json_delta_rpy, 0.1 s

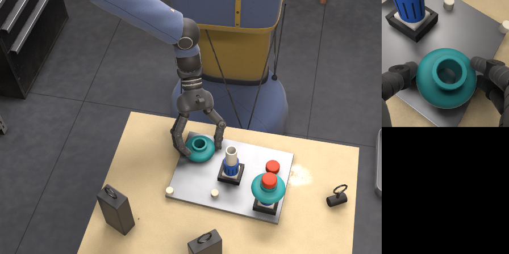R 695 14 37, 63 23 -74, 42 -90 8, 80, tips 0 -51 177, 15 45 178, -15 57 178. Base. Camera 1621 224 1404, -58 -15 -80, -19 98 -5

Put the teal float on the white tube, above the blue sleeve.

{"arm": {"position": {"x": 0.1, "y": -0.1, "z": 3.1}, "grip": 0.41, "thumb": {"thumb_x": 0.0, "thumb_y": -1.5, "thumb_z": 1.0}}}
